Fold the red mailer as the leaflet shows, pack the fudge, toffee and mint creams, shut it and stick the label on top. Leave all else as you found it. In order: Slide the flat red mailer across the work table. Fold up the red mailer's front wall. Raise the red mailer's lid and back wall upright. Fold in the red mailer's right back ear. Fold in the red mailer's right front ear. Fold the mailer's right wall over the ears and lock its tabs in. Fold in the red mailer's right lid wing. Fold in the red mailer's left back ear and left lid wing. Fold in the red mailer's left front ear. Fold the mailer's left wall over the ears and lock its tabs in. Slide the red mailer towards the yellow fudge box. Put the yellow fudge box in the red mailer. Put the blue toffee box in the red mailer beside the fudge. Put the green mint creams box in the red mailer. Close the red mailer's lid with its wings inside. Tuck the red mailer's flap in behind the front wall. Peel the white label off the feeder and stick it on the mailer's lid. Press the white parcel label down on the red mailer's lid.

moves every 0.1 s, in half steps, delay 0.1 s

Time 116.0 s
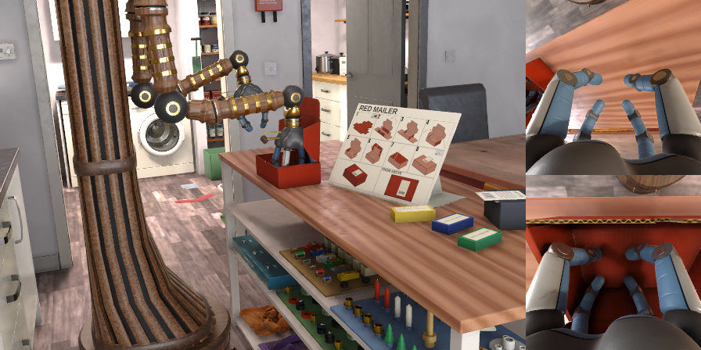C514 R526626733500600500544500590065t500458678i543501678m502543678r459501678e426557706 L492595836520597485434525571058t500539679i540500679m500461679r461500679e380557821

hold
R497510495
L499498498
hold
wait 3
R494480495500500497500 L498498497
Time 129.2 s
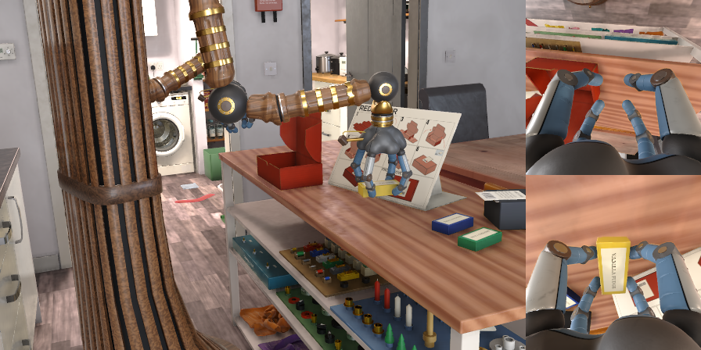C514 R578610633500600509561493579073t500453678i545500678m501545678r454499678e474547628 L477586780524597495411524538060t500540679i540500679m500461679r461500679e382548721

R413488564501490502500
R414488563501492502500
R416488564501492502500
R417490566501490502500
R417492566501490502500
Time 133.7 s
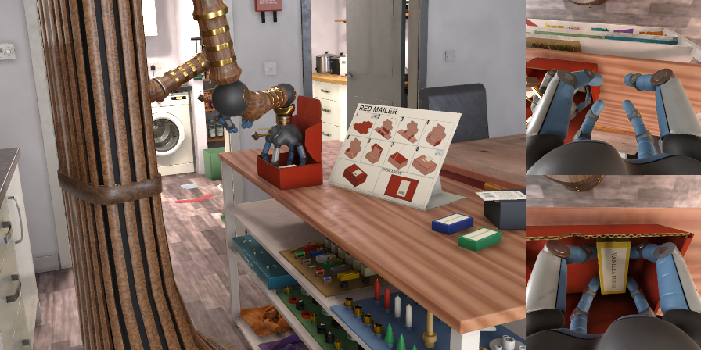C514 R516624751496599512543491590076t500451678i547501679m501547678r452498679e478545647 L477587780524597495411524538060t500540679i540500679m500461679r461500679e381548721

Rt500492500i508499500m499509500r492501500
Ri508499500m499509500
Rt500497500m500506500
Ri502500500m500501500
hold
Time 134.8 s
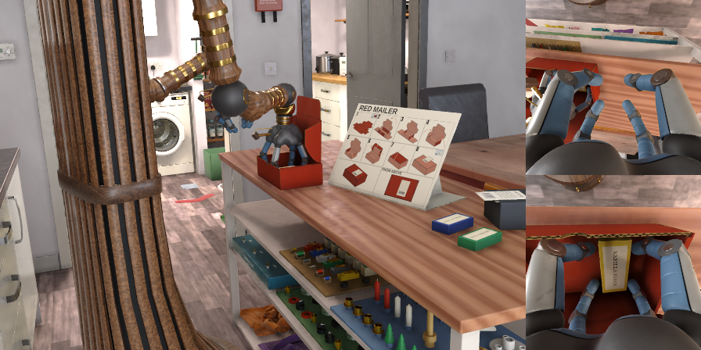C514 R517624751496599512543491590093t500444678i556500679m500556679r444500679e478545647 L477587780524597495411524538060t500540679i540500679m500461679r461500679e381548721

R498436494
R496434488
R495446482
R489464474497500500500
R481476455492500499500
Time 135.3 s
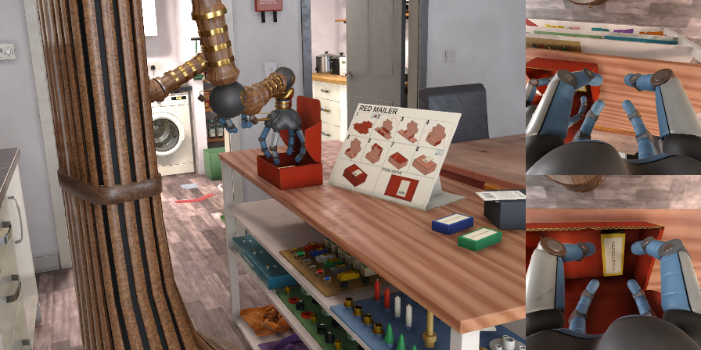C514 R516609749496599513543490590093t500444678i556500679m500556679r444500679e476546645 L477587780524597494411524538060t500540679i540500679m500461679r461500679e381548721

R471482437488500496500
R466488421487502495500
R470490409485502496500
R486494407489502498500
R505498413494500499500
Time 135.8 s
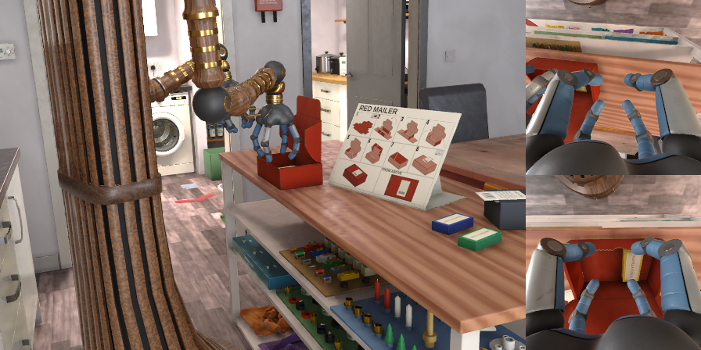C514 R509605731499600503544497590093t500444678i556500679m500556679r444500679e464548636 L477587780524597494411524538060t500540679i540500679m500461679r461500679e382548721

R522502409
R531502402497500500500
R533502398e446496472
R533502398t500497500i503500500m500504500r497500500e449494477
R533502398t500495500i504500500m500505500r495500500e456492479
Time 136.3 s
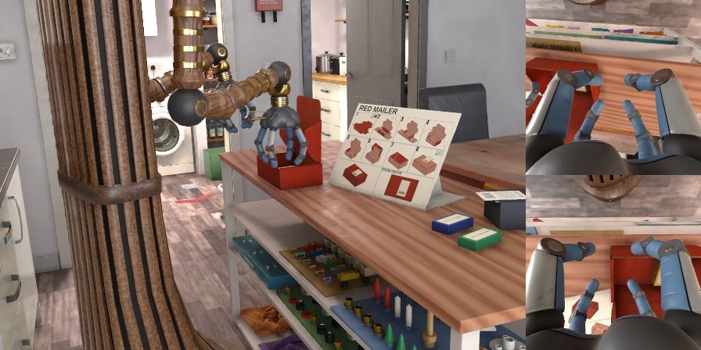C514 R515605706500600501544499590093t500444678i556500679m500556679r444500679e448547626 L477587780524597494411524538060t500540679i540500679m500461679r461500679e382548722

R535502397r496500500
R541504398
R547504403497498500500
R552504407
R557504411496498498500
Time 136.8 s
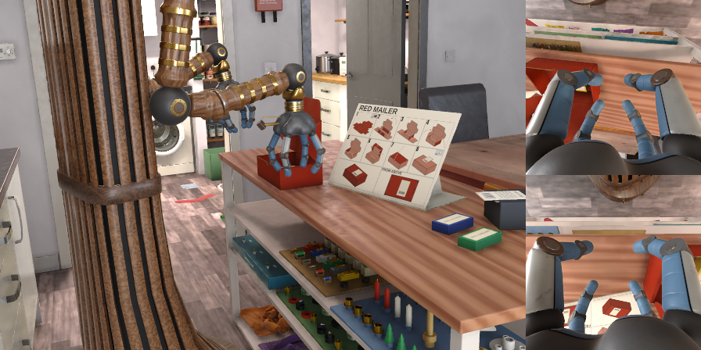C514 R524605681500600501544499590102t500439678i560500679m500561679r440500679e439545621 L477587780524597494411524538060t500540679i540500679m500461679r461500679e382548722

R562504415498496497500
R566506417498496497500
R568506420496496498500
R571506423497494500500
R575506425497494500500
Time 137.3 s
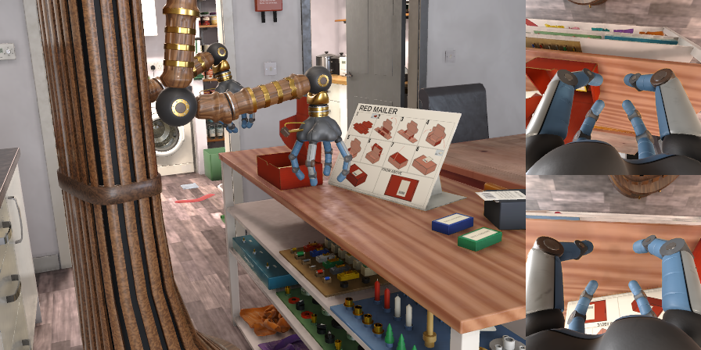C514 R543607655501600499540500592102t500439678i560500679m500561679r440500679e444547622 L477587780524597495411524538060t500540679i540500679m500461679r461500679e382548722

R577506429496494498500
R578506430498494497500
R579506432498494497500
R579506432496494498500
R579506435496492498500
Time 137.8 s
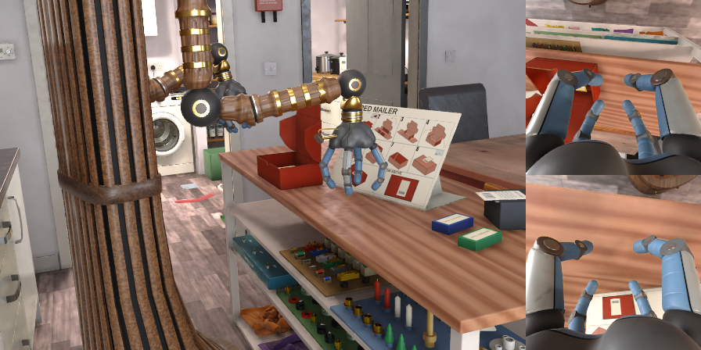C514 R563609637501600498535501594102t500439678i560500679m500561679r440500679e461548626 L477587780524597495411524538060t500540679i540500679m500461679r461500679e382548722

R582506435495492496500
R583506437495492496500
R584504438498494497500
R584504438498494497500
R584506438495492496500
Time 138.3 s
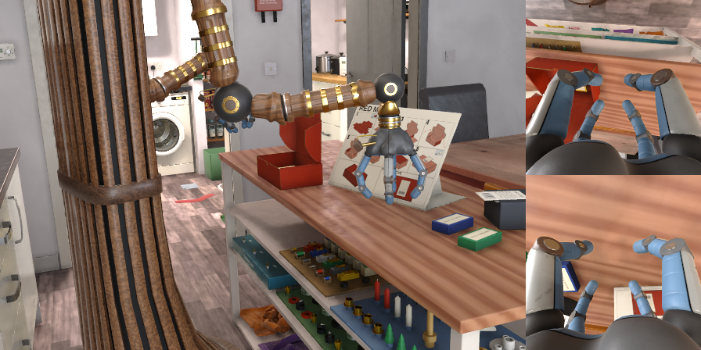C514 R588612617502600496527503596102t500439678i560500679m500561679r439500679e483546629 L477587780524597495411524538060t500540679i540500679m500461679r461500679e382548721

R582506442495492496500
R575504450498494497500
R565502454498494497500
R559502459495494496500
R552502463495494496500
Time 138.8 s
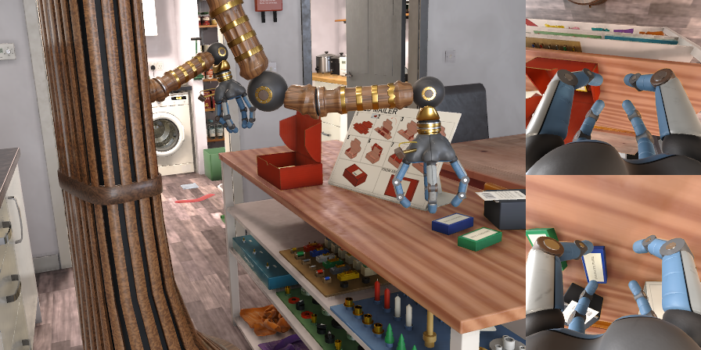C514 R608614603503600495521504598102t500439678i560500679m500561679r439500679e505539628 L477586780524597495411524538060t500540679i540500679m500461679r461500679e381548721

R531500478
hold
hold
hold
hold
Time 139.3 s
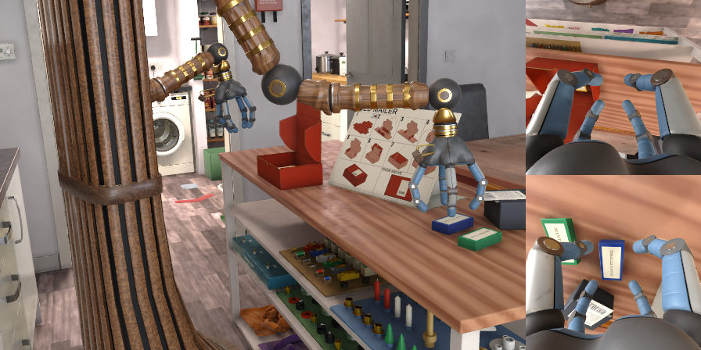C514 R617615596505600493518506598102t500439678i560500679m500561679r439500679e513536627 L477586780524597495411524538060t500540679i540500679m500461679r461500679e381548721

hold
R498498501
R498498504
hold
hold
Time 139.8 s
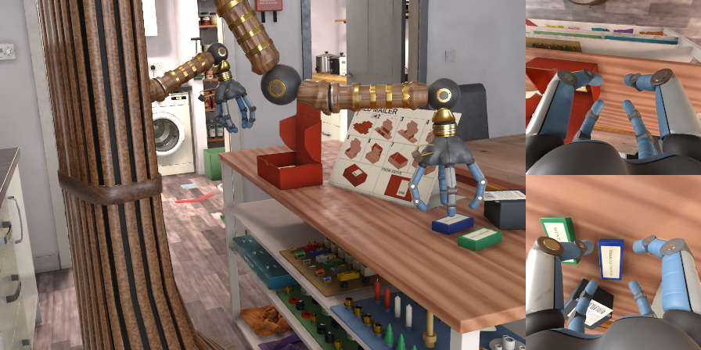C514 R617615597505600493518506598102t500439678i560500679m500561679r439500679e513536627 L477586780524597495411524538060t500540679i540500679m500461679r461500679e381548721

hold
R494514487502500496500
R492534479504500495500
R494540485504500495500
R499534496t500502500i497500500m500498500r502500500
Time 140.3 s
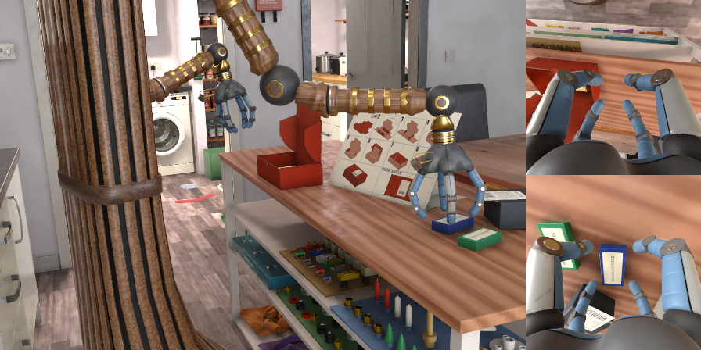C514 R617620594507600495518504598102t500439678i560500679m500561679r439500679e512536626 L477586780524597495411524538060t500540679i540500679m500461679r461500679e381548721

R500528503t500501500
R503520508t500504500i493500499m500493499r507500499
R505510507i496500500m500496500r504500500
R505500504t500509500i492500500m500492500r508500500
Rt500511501i489501501m500489501r511500501
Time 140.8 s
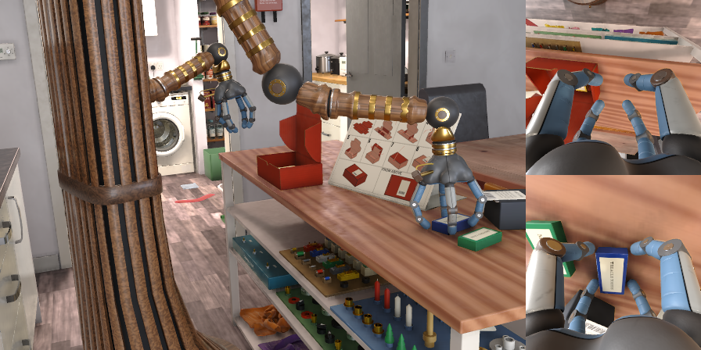C514 R618626595508600495518503598093t500443678i555499678m500555678r445500678e513535625 L477586780524597495411524538060t500540679i540500679m500461679r461500679e381548721

Rt500511500i489501500m500489500r511500500
R498500501t500501500i501500500m500493500r503500500
Rt500502498i496499498m499496498r503501498
Rt500506498i491499497m499493497r508501497
Rt500509497i487500496m499490496r511502496
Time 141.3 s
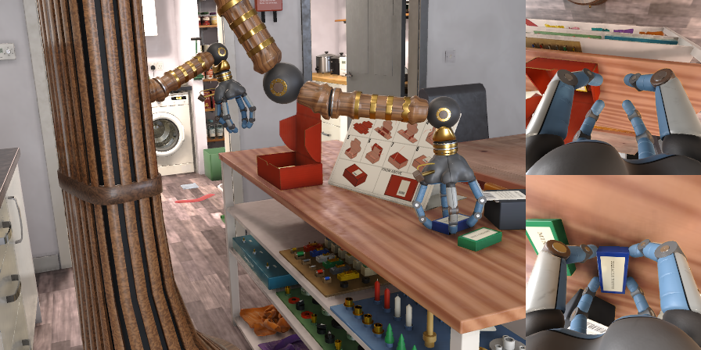C514 R618626595508600495518503598079t500450679i550500678m501548679r451499679e514535625 L477586780524597495411524538060t500540679i540500679m500461679r461500679e381548721

R496494501
R496476501i489499497
R497456502i489497497
R492452506500502500500
R481458511
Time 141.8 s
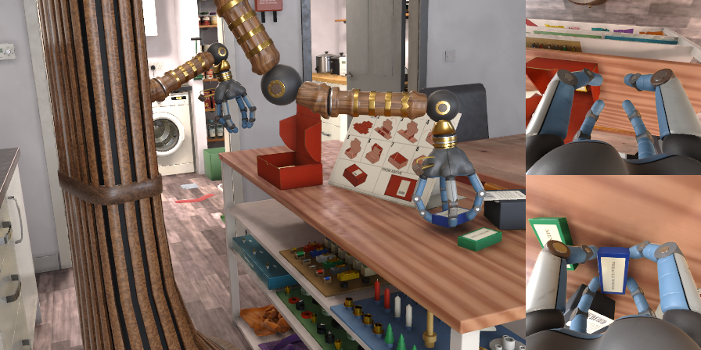C514 R618620596508600495518503598076t500452678i548501678m501547678r452499678e513536626 L477586780524597495411524538060t500540679i540500679m500461679r461500679e381548721

R461466525500502500500
R443472540500504500500
R428478551500506503500i489496497m497491497r510503497
R421480558500508503500
R418484560501508502500
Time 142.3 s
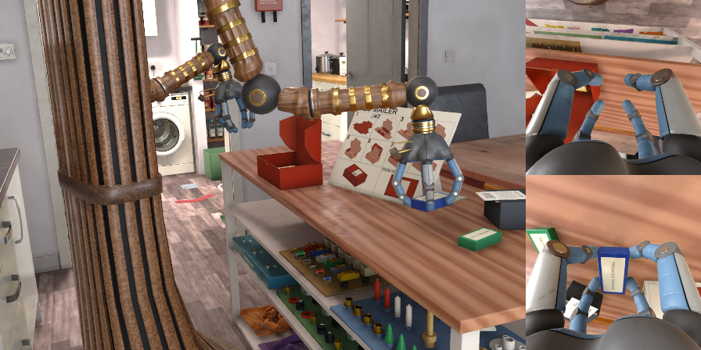C514 R605613605507600494522504597076t500452678i548501678m501547678r452499678e499542629 L477586780524597495411524538060t500540679i540500679m500461679r461500679e381548721

R416486562501508502500
R416486562501508502500
R417488563501506502500i489495497
R417490566500506503500
R418490565500506503500
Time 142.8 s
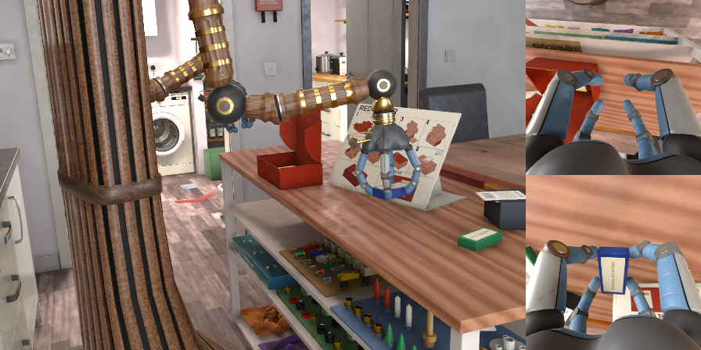C514 R583609622507600493529505596076t500452678i548501678m501547678r452499678e476547629 L477586780524597495411524538060t500540679i540500679m500461679r461500679e382548721

R418492565501506502500
R420492566501508502500
R421492568502508503500i489494497m496491497r510504497
R421492568502506503500
R422494570501506502500
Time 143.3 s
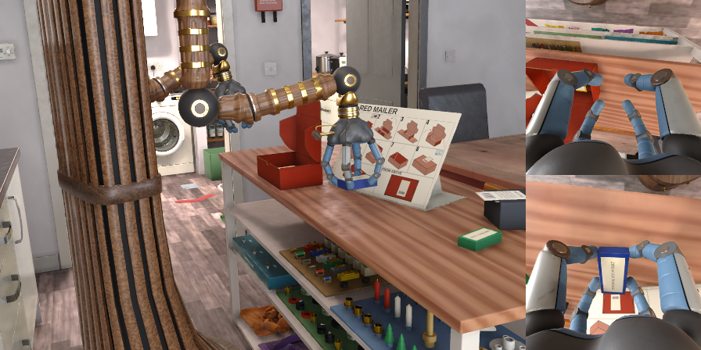C514 R563607639506600493535505594076t500452678i548500678m501547678r452499678e457548625 L477587780524597495411524538060t500540679i540500679m500461679r461500679e382548722

R424494569501506502500
R425494570500506503500
R426494572500506503500
R429494572501504502500e472496498
R430494574501504502500
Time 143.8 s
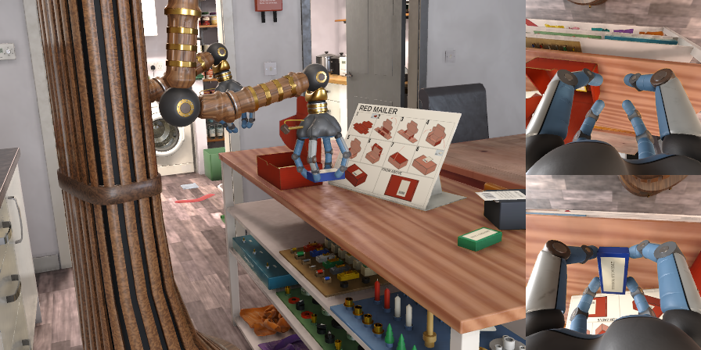C514 R541605660504600492541506591076t500452678i548500678m501547678r452499678e445547621 L477587780524597495411524538060t500540679i540500679m500461679r461500679e382548722

R432494577501506502500
R434496580i489493497m495491498
R443498582501502502500
R449498585501502502500
R457496589
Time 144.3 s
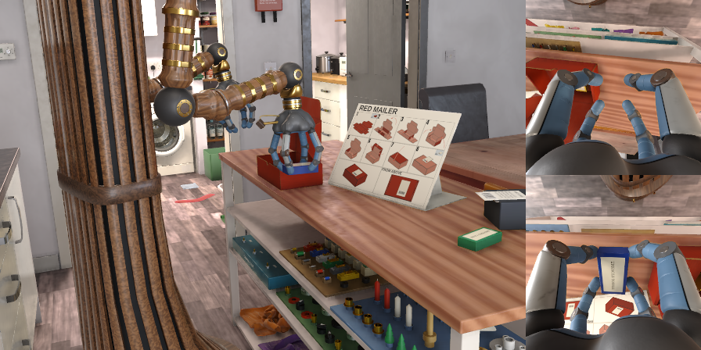C514 R524605683503600491544506589076t500452678i548500678m501547678r452499678e442546621 L477587780524597495411524538060t500540679i540500679m500461679r461500679e382548722

R462496593
R466498595
R466498595
R467498592
R471498587
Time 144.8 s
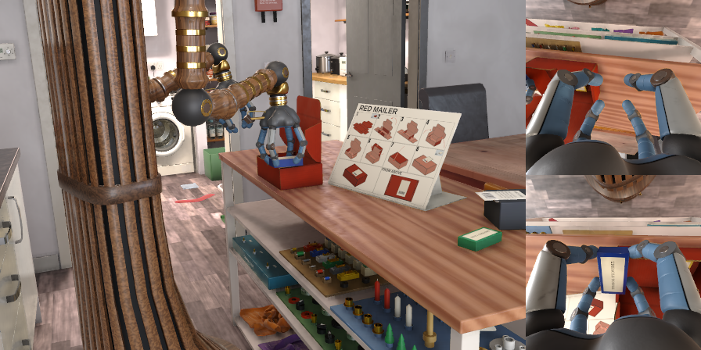C514 R515604706503600491544507589076t500452678i548500678m501547678r452499678e453548628 L477587780524597495411524538060t500540679i540500679m500461679r461500679e382548722

R476498573m494491497r509505498
R484498558
R503498547
R522498541
R536498538
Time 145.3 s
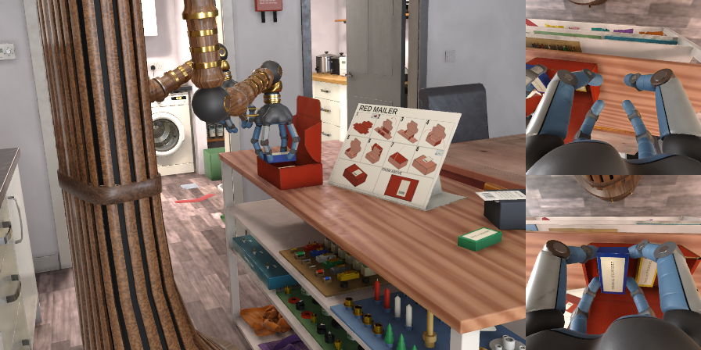C514 R511605727503600491544507589076t500452678i548500678m501547678r452499678e465548637 L477587780524597495411524538060t500540679i540500679m500461679r461500679e382548721

R539498531
R527498518
hold
hold
hold
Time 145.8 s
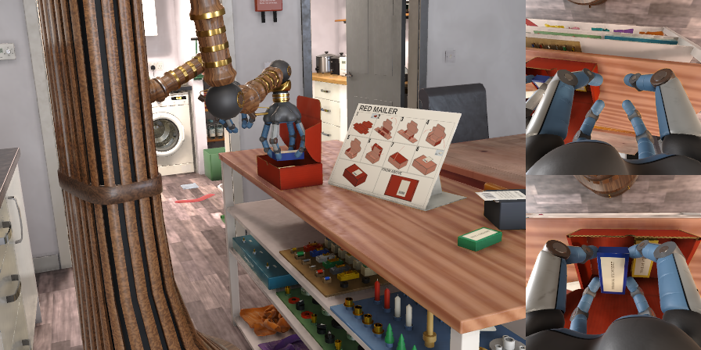C514 R517605732502600492544506589076t500452678i548500678m501547678r452499678e474546643 L477587780524597495411524538060t500540679i540500679m500461679r461500679e381548721

hold
hold
R502498496
R502498496m493491497r510505497
hold
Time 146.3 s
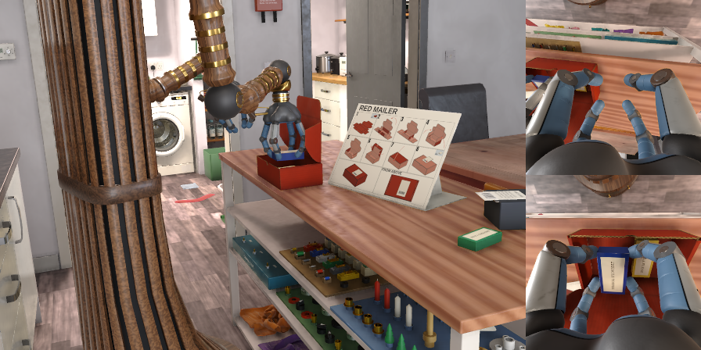C514 R517605732503600492544506589076t500452678i548500678m501547678r452499678e473546643 L477587780524597495411524538060t500540679i540500679m500461679r461500679e382548721

hold
R517504500497500500500
R534512500496500498500
R530522501496500498500
R513534498
R503548498
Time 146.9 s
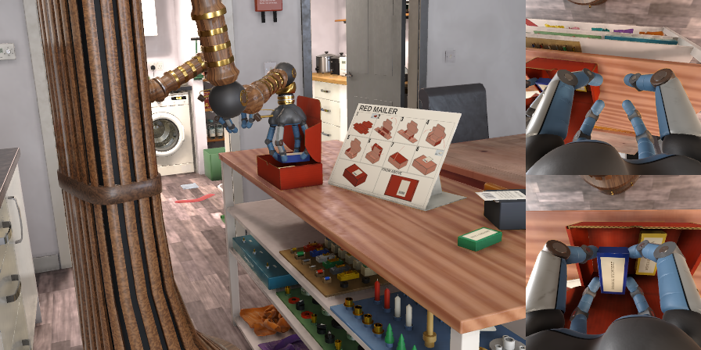C514 R523608732503599489544508589076t500452678i548500678m500547678r452499678e477546645 L477587780524597495411524538060t500540679i540500679m500461679r461500679e382548721

R499558496
R499552496
R499538498
R499530498
R499524498t500505499i492496498m496493498r508504498
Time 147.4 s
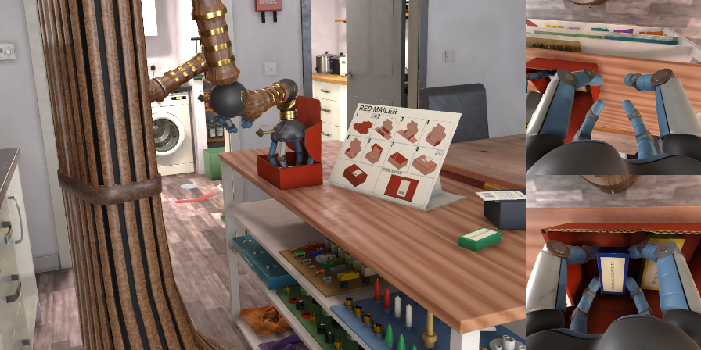C514 R523621732503599489544509589076t500452678i548500678m500547678r452499678e477546645 L477587780524597495411524538060t500540679i540500679m500461679r461500679e381548721

R499512498t500502499i497498499m498498499r503501499
Rt500499500i501500500m500501500r499500500
Rt500499500i501500500m500502500r499501500
R499496498t500499500i502499500m500502500r498501500
Rt500498500i502499500m499503500r497501500
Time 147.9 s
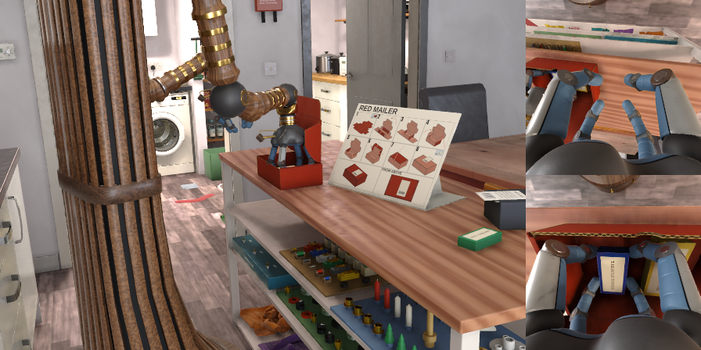C514 R523625732504599489544508589078t500450678i549501678m501548678r451498678e477546645 L477587780524597495411524538060t500540679i540500679m500461679r461500679e382548721

Rt500494500i507499500m499508500r493502500
Rt500493500i508499500m499510501r492502500
Rt500495500i509500500m499509501r495501500
Rt500499500i507500500m500507500
Rm500505500
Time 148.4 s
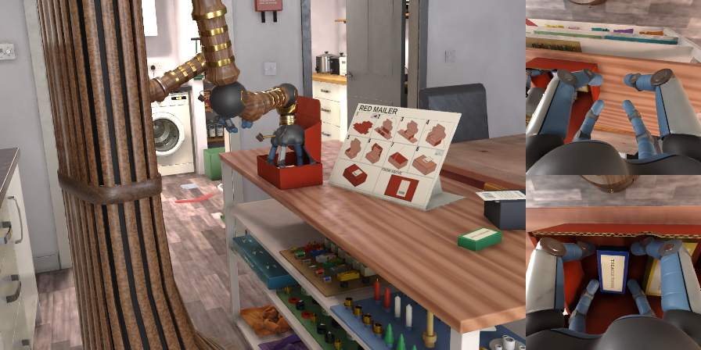C514 R523625732504599489544508589096t500442679i557500678m500557679r443500679e477546645 L477587780524597495411524538060t500540679i540500679m500461679r461500679e382548721

Rm500503500
R499488498m500501500
R499466498i500500501m500500501
R497446500i498500500m500497500
R494436502i497500500
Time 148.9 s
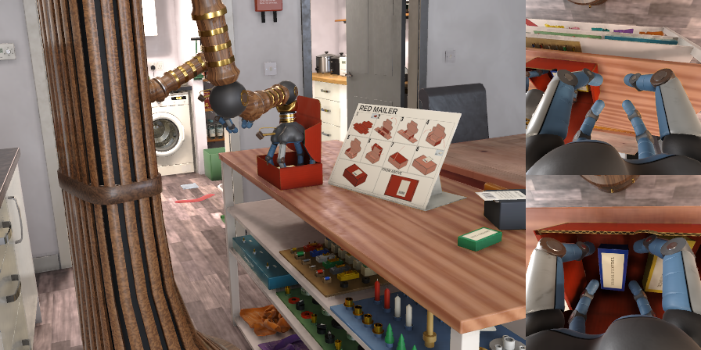C514 R523621732504599489544508589099t500443679i561500679m500561679r442500679e476546645 L477587780524597495411524538060t500540679i540500679m500461679r461500679e381548721

R490438502i497500500m500497500
R487452499
R478468489504500502500
R458478476510500503500
R447484464512500504500
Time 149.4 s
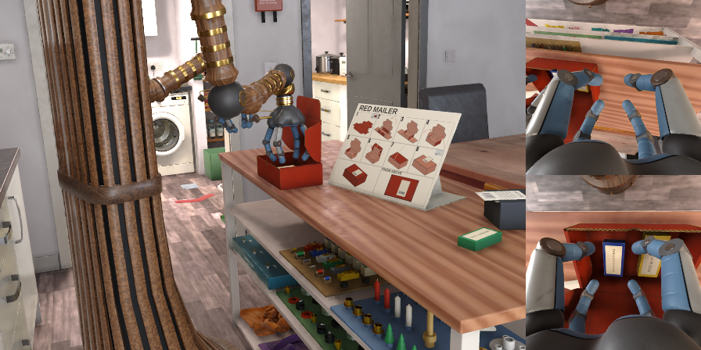C514 R520607732503600491544507589096t500443679i558500679m500558679r442500679e474546644 L477587780524597494411524538060t500540679i540500679m500461679r461500679e381548721

R447488459511500505500
R461492459508500504500
R486496459504500502500
R507500451503500500500
R522502433
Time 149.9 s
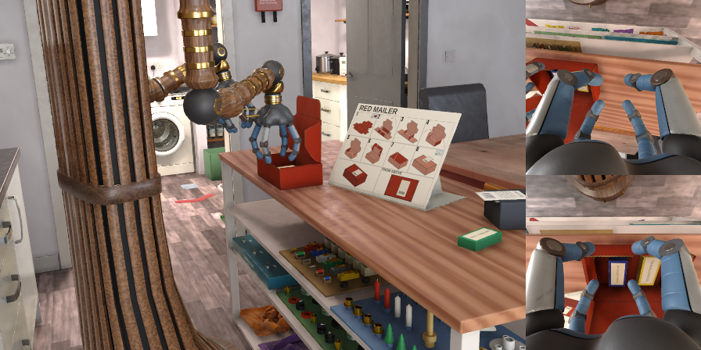C514 R509604722500600500544500590096t500443679i558500679m500558679r442500679e459548632 L476586780524597495411524538060t500540679i540500679m500461679r461500679e382548721

R528502414
R531500402e450496474
R531500398
R533502398
R539502399
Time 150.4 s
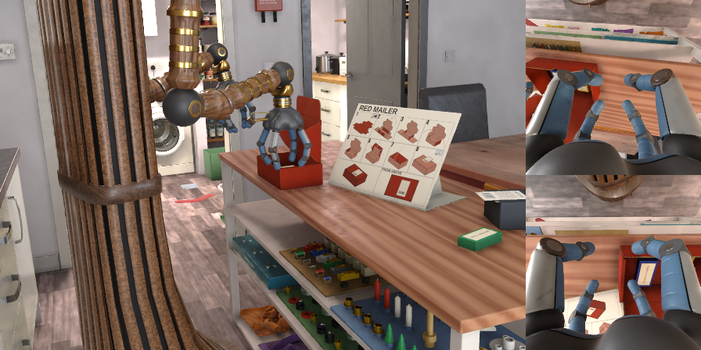C514 R516605702500600501544499590096t500443679i558500679m500558679r442500679e445547624 L477587780524597494411524538060t500540679i540500679m500461679r461500679e382548722

R545502400
R554500403497498500500
R562502407497496500500
R570500412497496500500
R572500415499494498500
